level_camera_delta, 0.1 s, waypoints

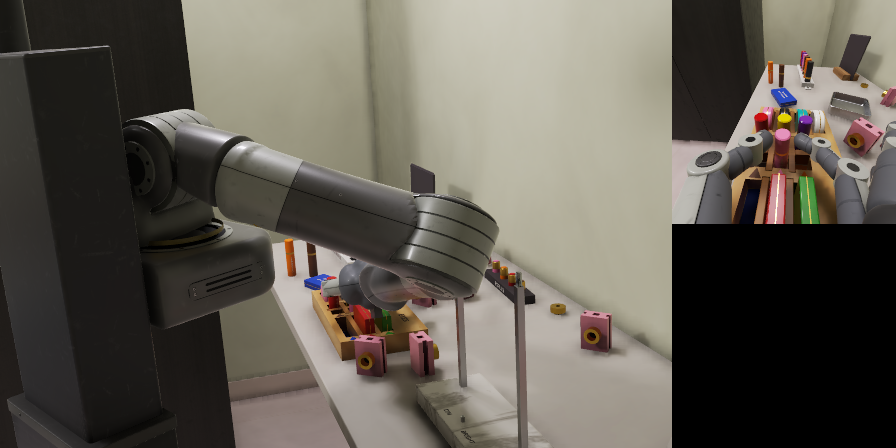R -3 502 1510, -21 33 92, 97 0 23, 26, tips 0 -26 176, 30 123 158, 0 23 178, -30 122 159. Base. Camera 593, -2 24 97, 100 8 0

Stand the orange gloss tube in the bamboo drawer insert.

R500497500500500500499t500501500i500500500m500500500r500502498 B500500500
